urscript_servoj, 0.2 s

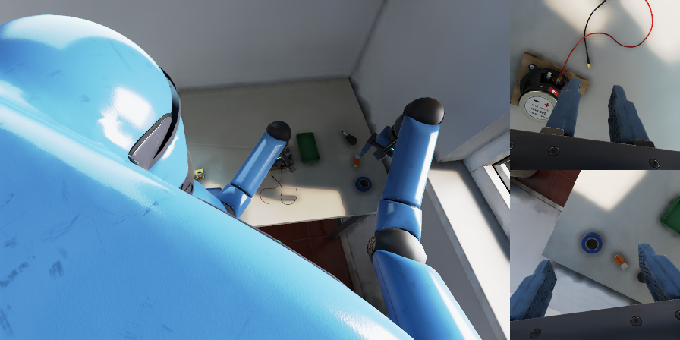R joints -22 39 71 0 -109 22, 605 1 282, 0 0 -100, 0 100 0, 94. L joints 10 2 95 -2 -96 55, 449 286 115, 1 3 -100, -91 42 1, 34. Torso joints 832. Camera 77 42 938, 34 30 -89, 67 -74 0
servoj([-0.3910, 0.6760, 1.2312, -0.0003, -1.9072, 0.3911]) # right
rq_move(0) # right
servoj([0.1702, 0.0416, 1.6539, -0.0313, -1.6807, 0.9658]) # left
rq_move(162) # left
set_torso([0.832])

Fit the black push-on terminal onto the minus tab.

servoj([0.1550, 0.0597, 1.5539, -0.0209, -1.6061, 1.1409]) # left
